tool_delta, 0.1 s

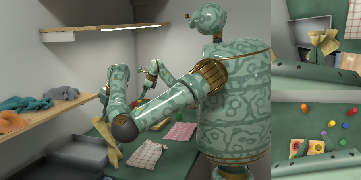R 20 422 1560, -43 88 20, 22 -12 97, 45. L -149 381 1088, -35 92 18, 66 38 -65, 3. Base. Camera 579, -1 24 97, 100 5 0

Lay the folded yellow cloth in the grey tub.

R500500500 L497488516507498497497 B500500500
